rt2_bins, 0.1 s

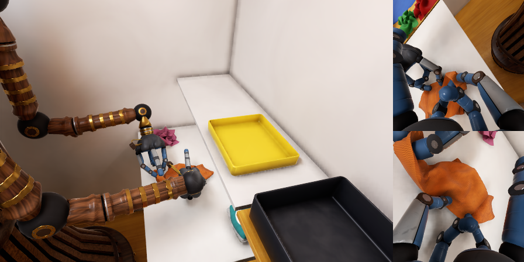R 615 -20 817, 16 62 -77, 97 -25 0, 49, tips 0 -35 179, 146 0 158, 1 34 179, 26 0 113. L 485 36 869, 3 -64 -76, -100 -4 0, 1, tips 0 6 176, 139 0 161, 1 -15 181, 26 0 113. Camera 395 -660 1615, 30 75 -59, 94 -35 3

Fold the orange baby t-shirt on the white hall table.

0 128 128 128 128 128 128 188 128 128 128 128 128 128 128 128 128 128 128 128 128 128 128 128 128 128 255 128 128 128 128 128 128 128 128 128 128 128 128
